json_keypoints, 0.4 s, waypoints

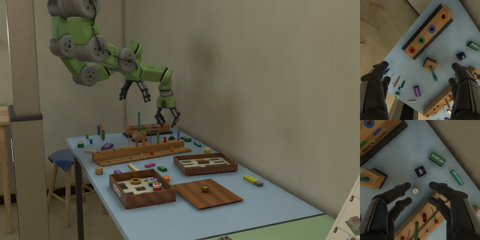R 543 125 113, 16 20 -97, 79 -61 1, 37, tips 18 -26 147, 18 26 147, -18 26 147, -18 -26 147. L 437 330 208, 0 0 -100, 68 -73 0, 126, tips 18 74 147, 18 -74 147, -18 -74 147, -18 74 147. Base. Camera -186 -1762 572, 38 90 -21, 92 -39 1
{"right": {"points": [523.4, 101.5, 228.5, 520.2, 142.6, 112.3, 565.1, 108.2, 112.7], "thumb": [18.4, -26.2, 146.9], "index": [18.4, 26.3, 146.7], "middle": [-18.4, 25.7, 147.1], "ring": [-18.4, -26.1, 146.8]}, "left": {"points": [436.7, 329.5, 328.2, 486.4, 276.1, 208.2, 386.9, 383.1, 208.3], "thumb": [18.4, 74.0, 146.6], "index": [18.4, -74.1, 146.5], "middle": [-18.4, -74.1, 146.5], "ring": [-18.4, 74.1, 146.5]}, "base": [0.0, 0.0, 0.000]}

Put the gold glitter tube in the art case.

{"right": {"points": [514.6, 116.3, 198.2, 511.5, 157.7, 82.1, 556.2, 123.4, 82.3], "thumb": [18.4, -25.7, 146.9], "index": [18.4, 26.4, 146.6], "middle": [-18.4, 25.4, 147.2], "ring": [-18.4, -25.8, 147.0]}, "left": {"points": [436.8, 329.3, 328.3, 486.6, 276.0, 208.2, 387.0, 382.9, 208.3]}, "base": [0.0, -0.1, 0.000]}
